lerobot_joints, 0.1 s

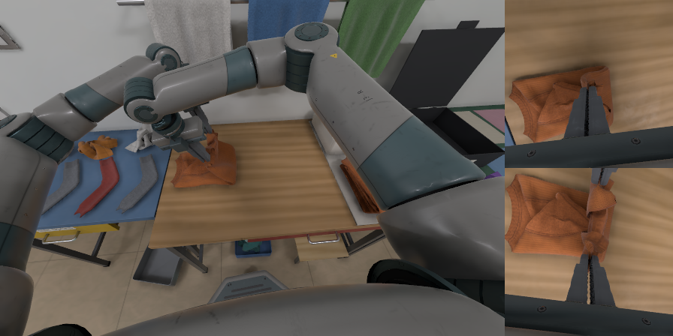R joints 98 -3 -99 95 88 -97 101, 541 79 159, 20 -27 -94, -9 -96 26, 5. L joints 80 25 -73 86 87 -89 -127, 681 68 158, 3 -26 -97, -9 -96 25, 2. Torso joints 668. Base. Camera 131 -11 605, 60 -10 -79, -17 -99 0
{"right_j1.pos": 98.3, "right_j2.pos": -2.8, "right_j3.pos": -99.0, "right_j4.pos": 95.5, "right_j5.pos": 87.8, "right_j6.pos": -97.0, "right_j7.pos": 100.9, "right_grip.pos": 4, "left_j1.pos": 80.5, "left_j2.pos": 25.5, "left_j3.pos": -72.9, "left_j4.pos": 85.7, "left_j5.pos": 86.6, "left_j6.pos": -88.6, "left_j7.pos": -126.7, "left_grip.pos": 2, "t1.pos": 667.6, "forward.pos": 0.0, "left.pos": 0.0, "turn_left.pos": 0.0}

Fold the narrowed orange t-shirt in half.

{"right_j1.pos": 96.4, "right_j2.pos": -7.5, "right_j3.pos": -100.5, "right_j4.pos": 89.8, "right_j5.pos": 86.4, "right_j6.pos": -96.8, "right_j7.pos": 100.1, "right_grip.pos": 0, "left_j1.pos": 78.1, "left_j2.pos": 28.7, "left_j3.pos": -72.4, "left_j4.pos": 86.0, "left_j5.pos": 86.4, "left_j6.pos": -86.8, "left_j7.pos": -129.9, "left_grip.pos": 0, "t1.pos": 667.6, "forward.pos": 0.2, "left.pos": -0.1, "turn_left.pos": 0.0}
